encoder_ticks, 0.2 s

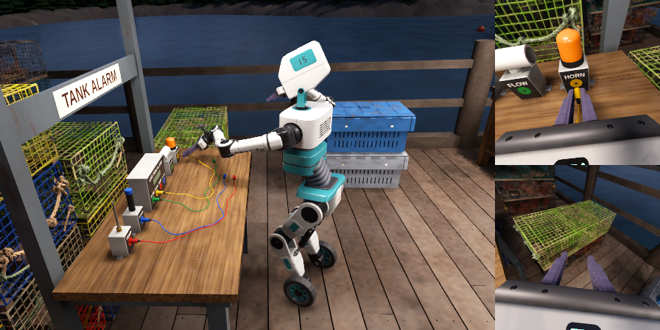R joints 42 77 -5 131 61 -94 -131, 478 -415 269, 79 -21 -58, -25 -97 0, 50. L joints 75 24 -81 72 -159 78 83, 737 241 54, 73 40 -56, 48 -88 0, 15. Torso joints 295. Base. Camera -648 1702 912, 48 -76 -43, -85 -52 -4
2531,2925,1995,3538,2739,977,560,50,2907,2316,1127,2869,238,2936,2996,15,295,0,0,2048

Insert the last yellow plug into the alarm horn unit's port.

2532,2924,1994,3537,2738,977,560,50,2907,2314,1127,2861,239,2930,2992,0,295,0,0,2048
